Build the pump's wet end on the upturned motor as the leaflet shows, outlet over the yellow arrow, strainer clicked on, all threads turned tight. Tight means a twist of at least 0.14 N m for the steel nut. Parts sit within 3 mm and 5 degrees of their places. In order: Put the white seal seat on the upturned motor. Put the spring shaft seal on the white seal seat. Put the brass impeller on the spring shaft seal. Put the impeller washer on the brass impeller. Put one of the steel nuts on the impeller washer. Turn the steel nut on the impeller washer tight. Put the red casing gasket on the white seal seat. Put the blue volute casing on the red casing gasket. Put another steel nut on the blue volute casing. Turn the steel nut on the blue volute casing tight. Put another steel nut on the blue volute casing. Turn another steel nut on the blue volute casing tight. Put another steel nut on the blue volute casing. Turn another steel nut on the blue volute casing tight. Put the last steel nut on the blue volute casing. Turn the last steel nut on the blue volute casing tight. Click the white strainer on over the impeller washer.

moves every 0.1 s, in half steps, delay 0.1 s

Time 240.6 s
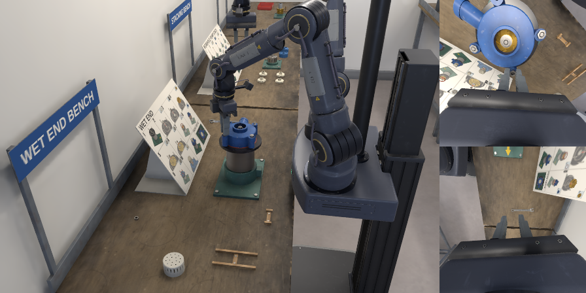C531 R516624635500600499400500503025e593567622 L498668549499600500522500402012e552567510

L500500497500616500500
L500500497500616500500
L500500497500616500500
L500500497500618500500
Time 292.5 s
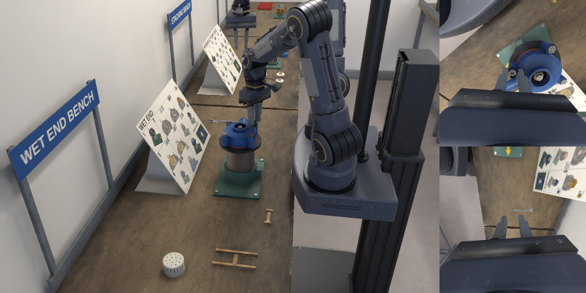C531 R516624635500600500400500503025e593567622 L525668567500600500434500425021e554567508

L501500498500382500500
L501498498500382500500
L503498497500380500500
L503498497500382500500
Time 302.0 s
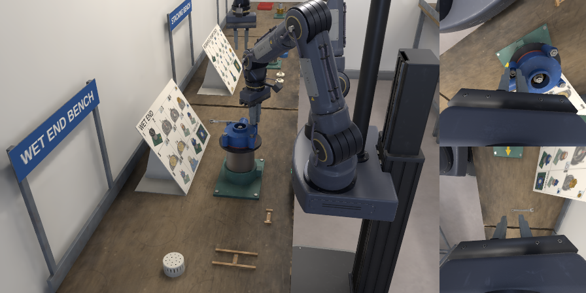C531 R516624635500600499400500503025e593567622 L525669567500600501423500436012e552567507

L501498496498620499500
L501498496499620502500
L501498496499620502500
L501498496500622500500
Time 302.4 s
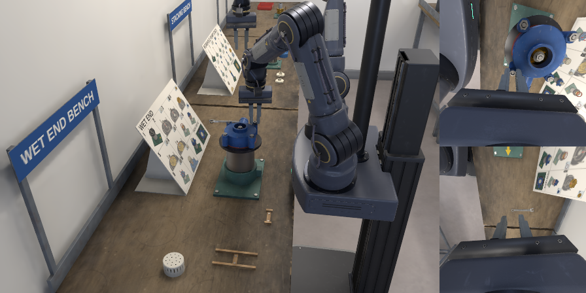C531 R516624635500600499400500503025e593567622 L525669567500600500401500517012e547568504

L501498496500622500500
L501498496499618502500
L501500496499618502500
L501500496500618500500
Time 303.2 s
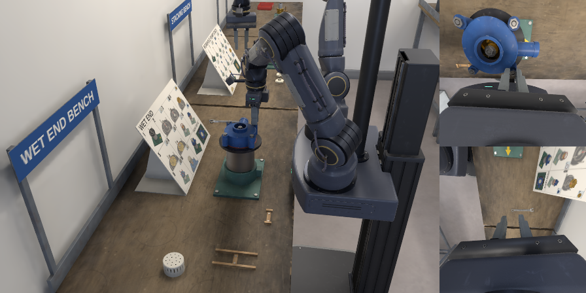C531 R516624635500600499400500503025e593567622 L525669567500600500533500594012e535573498

L503500497
hold
L504500498499500502500
hold
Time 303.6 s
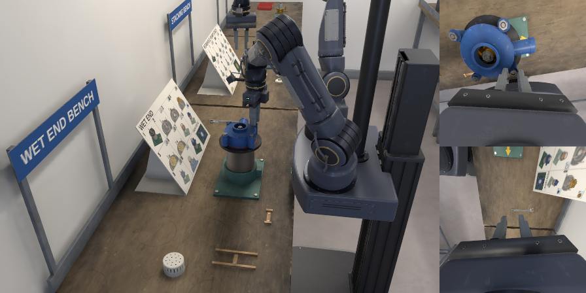C531 R516624635500600500400500503025e593567622 L525669567500600500544500590021e534574498

L501498498500500500500
hold
hold
L501500498500452500500
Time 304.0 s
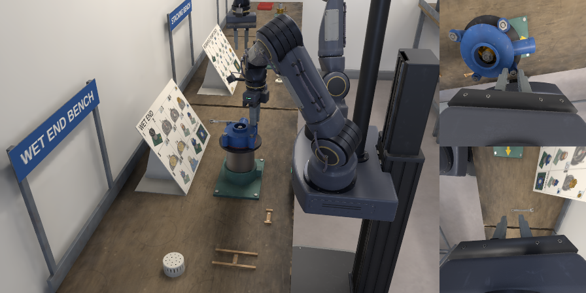C531 R516624635500600500400500503025e593567622 L525669567500600500544500590021e534574498

L501500498500404500500
L503498500500382500500
L504498498500380500500
L501498498500378500500
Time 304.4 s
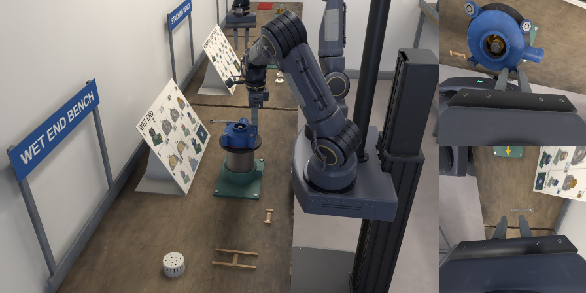C531 R516624635500600500400500503025e593567622 L525669567500600500491500600021e537572500

L501498498502378501500e534486515
L501498498502382501500
L503500497500382500500
L503500497500380500500
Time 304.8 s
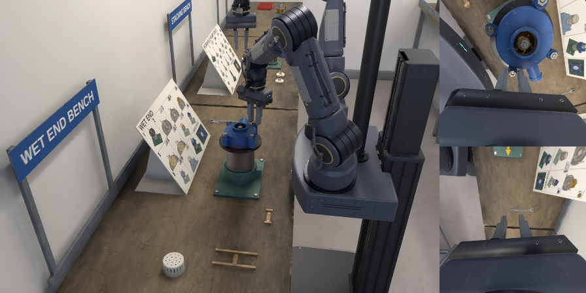C531 R516624635500600500400500503025e593567622 L525669567500600500418499557021e544569503

L501498498500382500500
L501498498500380500500
L501498498500380500500
L501500498500382500500
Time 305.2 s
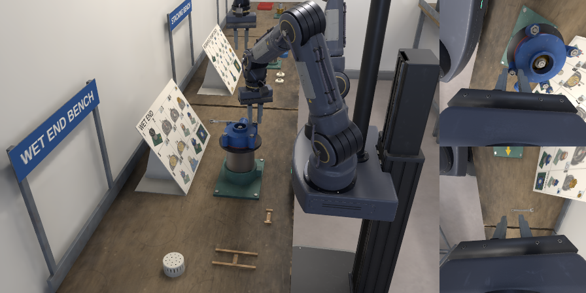C531 R516624635500600500400500503025e593567622 L525669567500600500404500473021e549567506

L501500498500382500500
L501498498500380500500
L503498497502380501500e535496521
L503500497502380501500
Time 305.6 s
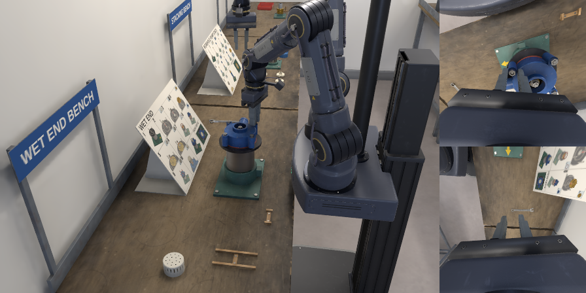C531 R516624635500600500400500503025e593567622 L525669567500600500459500409021e555566509

L504500498500382500500
L501498498500380500500
L501498498500382500500
L501500498500380500500
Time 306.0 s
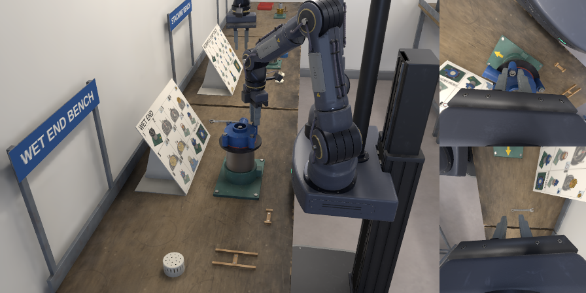C531 R516624635500600499400500503025e593567622 L525669567500600500543500410021e562566514

L501500498500378500500
L503498497502380501500
L503498497502388501488
L501498498500428500500
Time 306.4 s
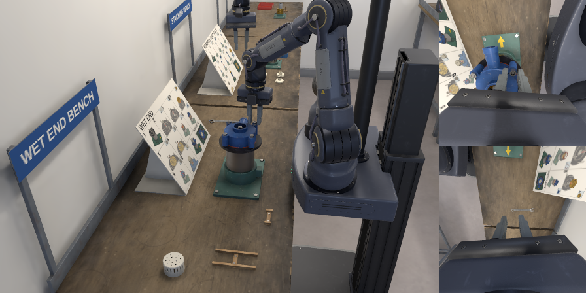C531 R516624635500600499400500503025e593567622 L525669567500600500597500475021e569566519

L501500498500474500500
hold
hold
hold
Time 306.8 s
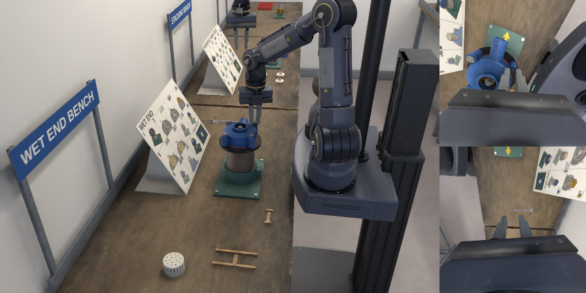C531 R516624635500600499400500503025e593567622 L525669567500600500600500507012e572567521

L500500497500548500500
L501500498500596500500
L501500498500620500500
L501500498500620500500
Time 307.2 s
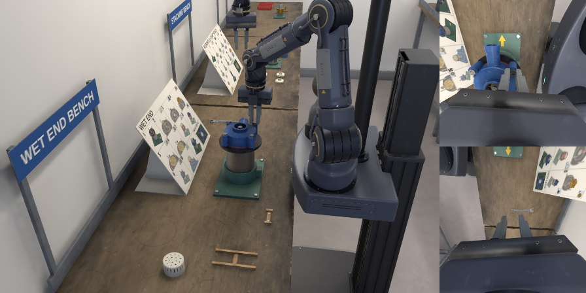C531 R516624635500600499400500503025e593567622 L525669567500600500593500464012e569566519

L503500497500620500500e471500479
L503500497500620500500
L503500497500618500500
L503500497500620500500
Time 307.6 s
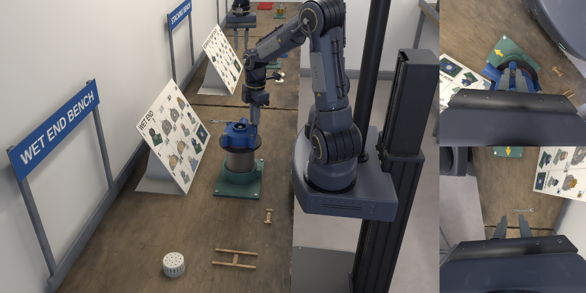C531 R516624635500600499400500503025e593567622 L525669567500600500532500405012e562566514

L503500497500620500500
L503500497500620500500
L503500497498620499500
L501500496498620499500
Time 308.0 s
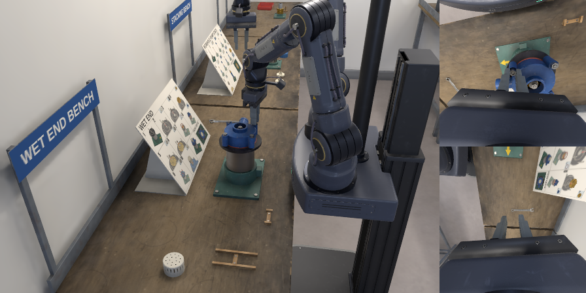C531 R516624635500600499400500503025e593567622 L525669567500600500447500415012e555566509

L501500496500618500500
L501500496500618500500
L501500496500620500500
L501500496500622500500
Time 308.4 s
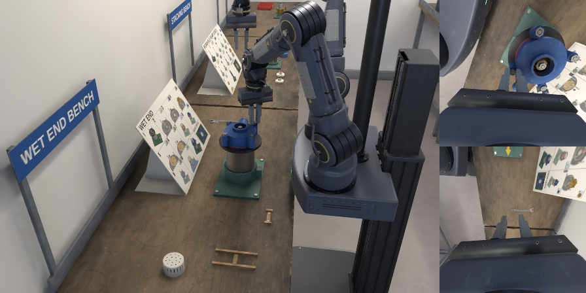C531 R516624635500600499400500503025e593567622 L525669567500600500401500484012e549568505

L501500496499622502500
L501500496499620502500e479508491
L501500496500620500500
L501500496500618500500
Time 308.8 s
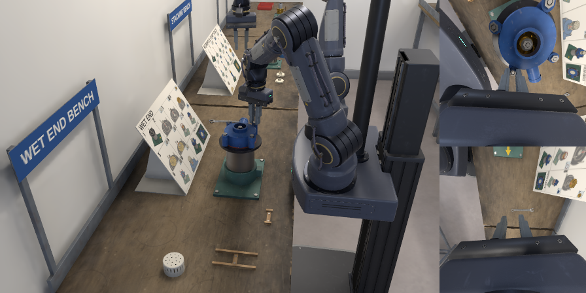C531 R516624635500600499400500503025e593567622 L525669567500600500425500566012e544570502

L501500496499618502500
L501500496499622502500
L500500497500618500500
L500500497500614500509
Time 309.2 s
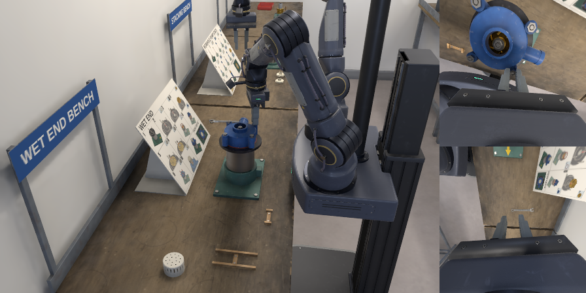C531 R516624635500600499400500503025e593567622 L525669567500600500502500600012e538572500

L500500497500572500500
L500500497500526500500
hold
hold
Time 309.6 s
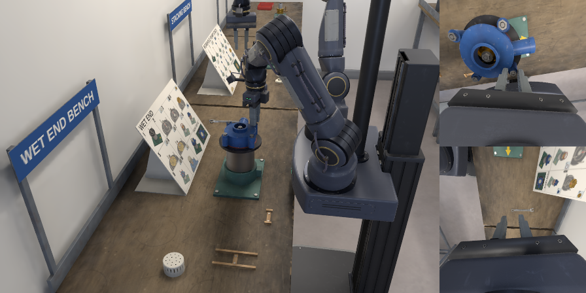C531 R516624635500600499400500503025e593567622 L525669567500600500544500590021e534574498

hold
L501498498500450500500
L501498498500402500500
L503498500500380500500
L504500498500380500500
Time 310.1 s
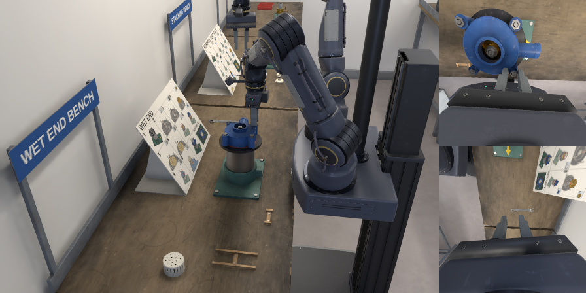C531 R516624635500600500400500503025e593567622 L525669567500600500512500599021e536573499

L501498498500380500500
L501498498500382500500
L501498498500380500500
L503500497499378502500e534486518
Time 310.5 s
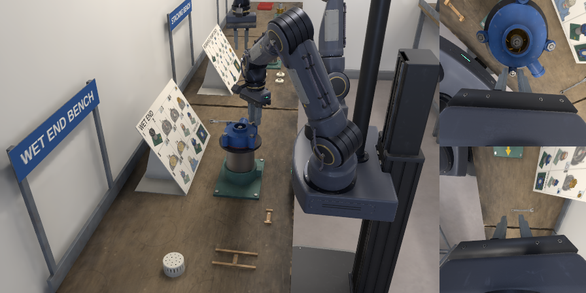C531 R516624635500600500400500503025e593567622 L525669567500600500432500573021e542570502

L503500497499380502500
L501498498502382501500
L501498498502380501500
L501498498500380500500
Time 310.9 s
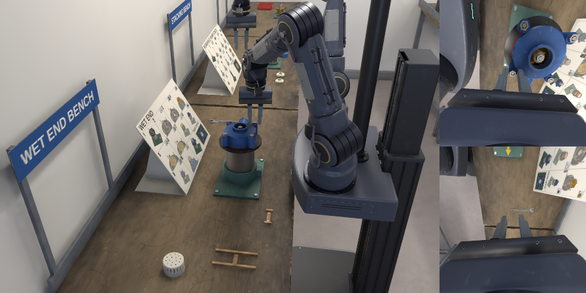C531 R516624635500600500400500503025e593567622 L525669567500600500400500495021e548568505

L501500498500382500500
L501500498500378500500
L503500497500378500500
L503498497500380500500
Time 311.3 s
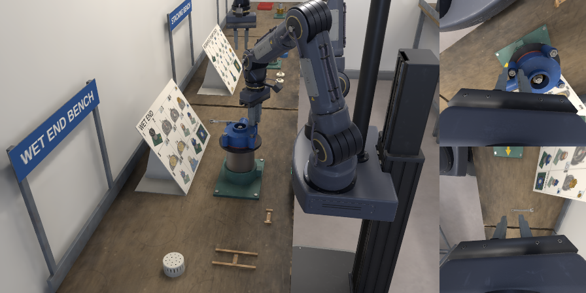C531 R516624635500600500400500503025e593567622 L525669567500600500440500420021e554567509

L501498498502382501500
L501498498502380501500e535498524
L503500497500382500500
L501500498500382500500
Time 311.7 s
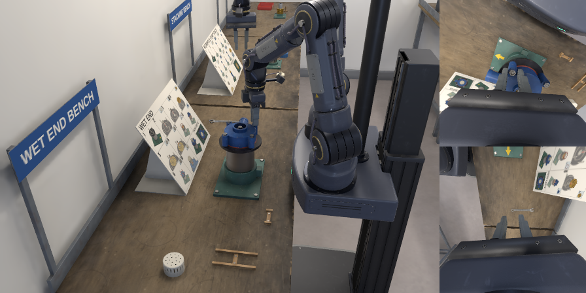C531 R516624635500600500400500503025e593567622 L525669567500600500524500403021e560566513

L501500498500382500500
L501498498502380501500
L503498497502382501500
L503498497500386500488
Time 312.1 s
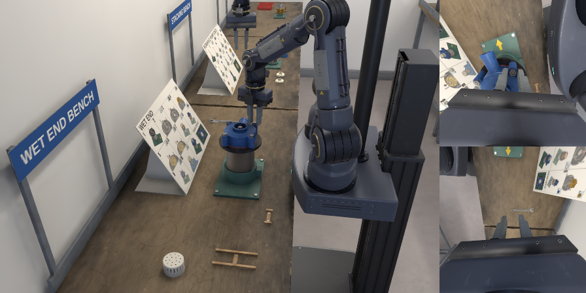C531 R516624635500600499400500503025e593567622 L525669567500600500589500455021e567566518

L501498498500428500500
L501500498
hold
hold
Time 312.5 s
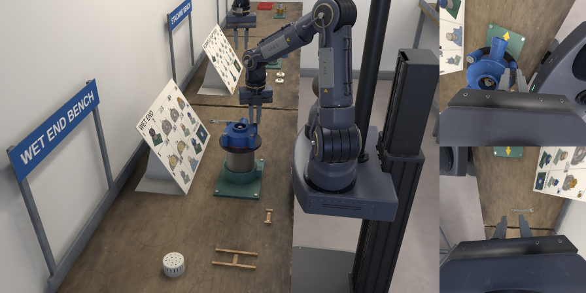C531 R516624635500600499400500503025e593567622 L525669567500600500600500507012e572567522

L501500498500500500500
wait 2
L501500498500548500500
L501500498500598500500
L501500498500620500500
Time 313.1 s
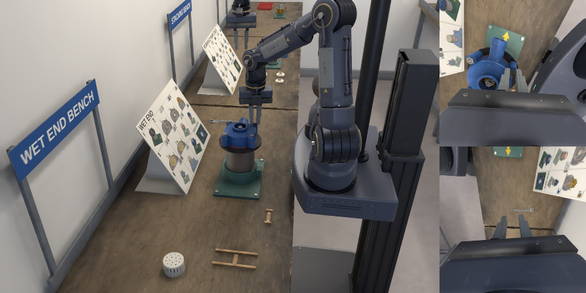C531 R516624635500600499400500503025e593567622 L525669567500600500600500495012e571567521

L501500498500620500500
L501500498500620500500
L503500497501618498500
L503500497501618498500
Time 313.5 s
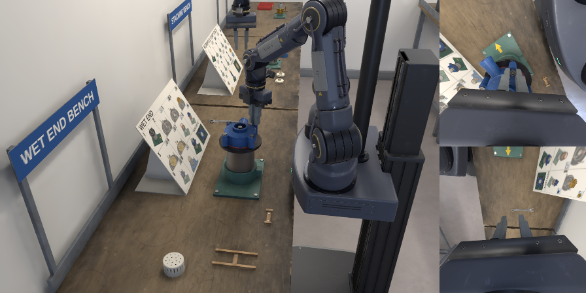C531 R516624635500600499400500503025e593567622 L525669567499600500560500420012e563566515

L503500497500620500500
L503500497500618500500e476502485
L503500497500618500500
L503500497498622499500
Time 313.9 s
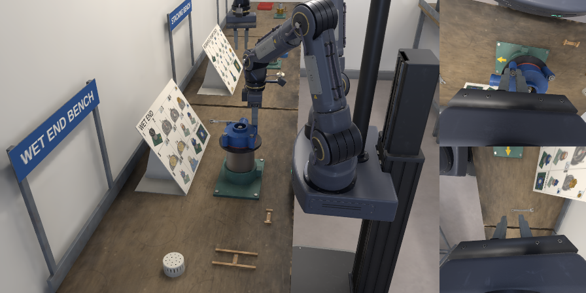C531 R516624635500600499400500503025e593567622 L525669567500600500479500402012e557566510

L503500497498620499500
L501500496500618500500
L501500496500618500500
L501500496500620500500
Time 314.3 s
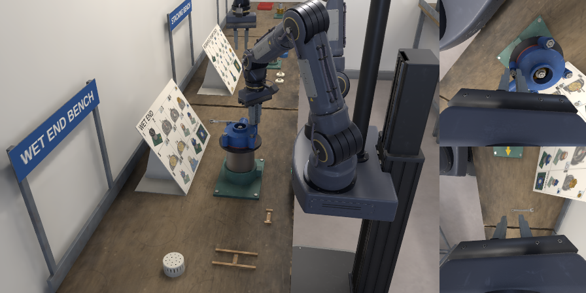C531 R516624636500600499400500503025e593567622 L525669567500600500411500454012e551567507

L501500496500622500500
L501500496500618500500
L501500496499618502500
L501500496499620502500
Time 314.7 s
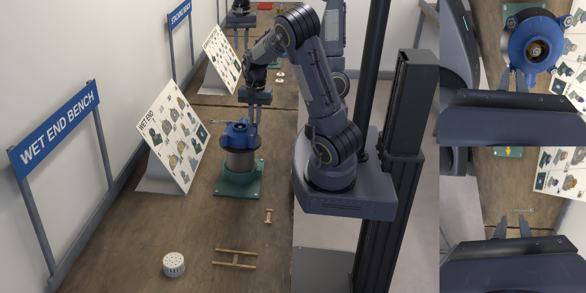C531 R516624635500600499400500503025e593567622 L525669567500600501408500539012e544569503

L501500496500618500500
L501500496500620500500
L501500496499620502500e476512491
L500500497499622502500
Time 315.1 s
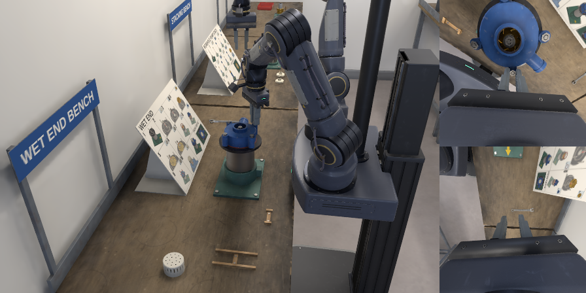C531 R516624635500600499400500503025e593567622 L525669567500600501470500595012e538572500

L500500497500610500509
L500500497500570500500
hold
hold
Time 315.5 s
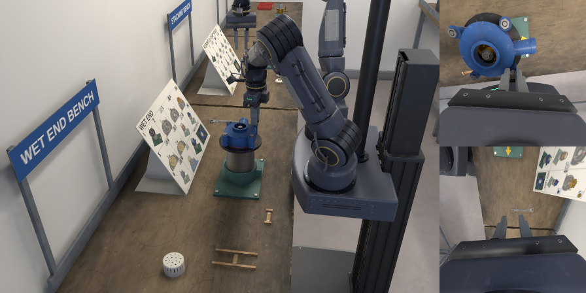C531 R516624635500600499400500503025e593567622 L525669567500600500542500591012e534574498

hold
L501500498500500500500
hold
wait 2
L503498497500450500500
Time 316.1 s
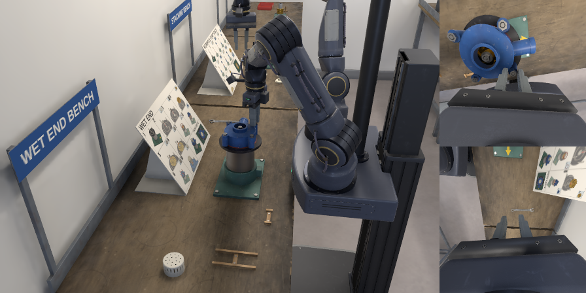C531 R516624635500600500400500503025e593567622 L525669567500600500544500590021e533574498

L503498497500402500500
L503498500502380501500
L503498500500382500500
L501498498500380500500
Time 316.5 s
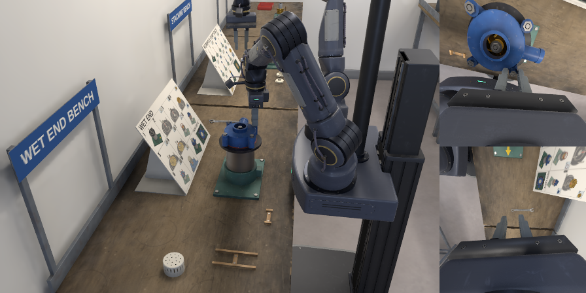C531 R516624635500600500400500503025e593567622 L525669567500600500490500599021e537572500

L501498498500380500500
L501500498500380500500
L501500498500380500500
L501498498500382500500
